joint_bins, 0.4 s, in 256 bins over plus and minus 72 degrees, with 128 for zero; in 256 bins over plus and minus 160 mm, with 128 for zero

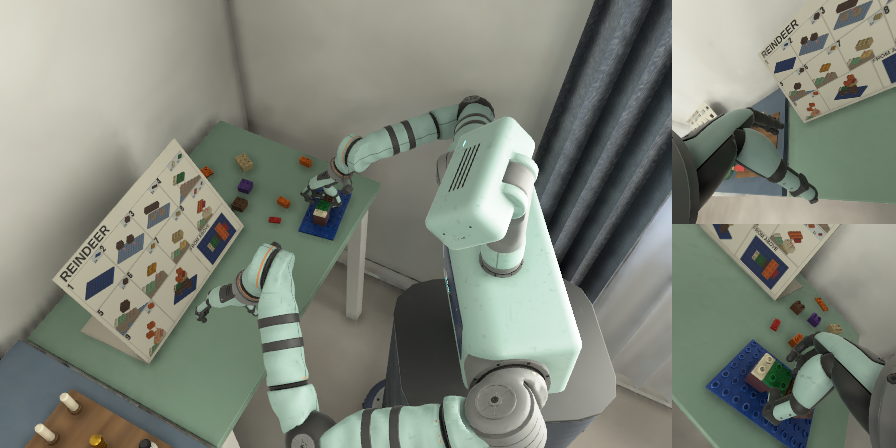R joints -26 63 12 122 64 -63 62, 327 -448 50, -6 20 -98, 93 -36 -13, 28, tips 13 11 90, 13 67 91, 5 36 58. L joints 75 14 -48 95 76 -132 118, 517 -56 230, 0 0 -100, -100 0 0, 81, tips 13 10 103, 18 -89 104, 3 -89 105. Torso joints 222. Base. Camera 335 513 1303, -3 -58 -81, -100 5 0

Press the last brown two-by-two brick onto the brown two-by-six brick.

158 136 113 114 129 116 139 89 128 128 128 128 128 128 128 128 129 128 128 128 128 128 128 128 255 128 128 128 128 128 128 128 128 128 128 128 128 128
